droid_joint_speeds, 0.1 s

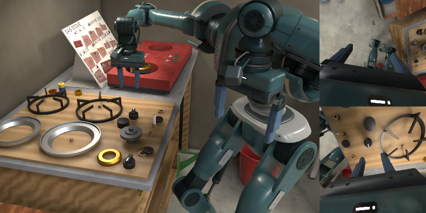R joints 86 72 -82 130 -87 95 3, 341 -277 137, -1 0 -100, 81 -59 0, 46. L joints 117 70 -87 127 -65 107 -107, 315 272 269, 0 0 -100, 22 -98 0, 110. Torso joints 349. Base. Camera 699 643 586, -41 -78 -48, -89 46 0

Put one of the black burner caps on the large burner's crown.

[-0.04, -0.89, -0.03, -0.26, -0.07, 0.07, 1.36, 0.58, 0.00, 0.00, 0.00, 0.00, 0.00, 0.00, -0.01, 0.00, 0.000, 0.000, 0.000, 0.00]
